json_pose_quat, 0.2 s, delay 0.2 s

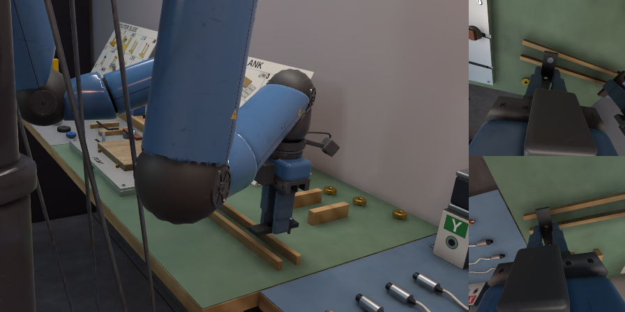R 307 -192 63, 0 0 -100, 44 90 0, 24. L 380 -16 94, 1 -1 -100, -27 -96 1, 24. Base. Camera -398 -515 429, 82 48 -31, 53 -85 8
{"right": {"position": [0.307, -0.192, 0.063], "rotation": [0.002, 0.224, 0.975, 0.002], "gripper": 0.024}, "left": {"position": [0.380, -0.016, 0.094], "rotation": [0.005, 0.991, -0.136, 0.004], "gripper": 0.024}, "base": [0.000, 0.000, 0.000]}

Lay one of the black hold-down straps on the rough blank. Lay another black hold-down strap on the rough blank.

{"right": {"position": [0.329, -0.099, 0.098], "rotation": [0.001, 0.394, 0.919, 0.001], "gripper": 0.000}, "left": {"position": [0.410, 0.100, 0.098], "rotation": [0.000, 0.999, 0.054, -0.001], "gripper": 0.000}}
